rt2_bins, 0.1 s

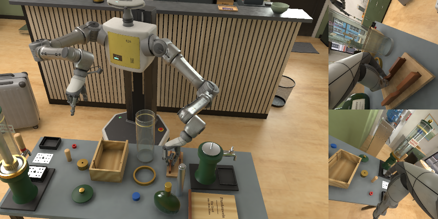R 644 31 244, 0 0 -100, 100 0 0, 73, tips 9 -10 133, 17 112 134, 7 47 80, -11 44 72. L 637 515 35, 45 14 -88, -30 95 0, 0, tips 17 -39 134, 18 -61 136, 7 -47 80, -11 -43 71. Base. Camera 1462 760 1046, -74 -26 -62, -36 93 4

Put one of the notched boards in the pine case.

0 128 128 128 128 128 128 73 128 128 128 128 128 128 128 128 128 128 128 128 128 128 135 128 128 128 255 128 123 126 129 133 126 128 128 127 128 128 127 128 128 128
